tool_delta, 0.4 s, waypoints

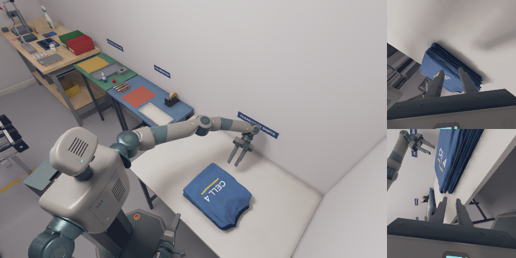R -84 1187 415, 23 39 89, -9 92 -38, 28. L 256 1154 753, -46 71 -53, 87 49 -10, 46. Base. Camera 1276, 0 74 67, 100 0 0

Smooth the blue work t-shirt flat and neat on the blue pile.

R500500500500500500501 L500497501503486466497 B500500500
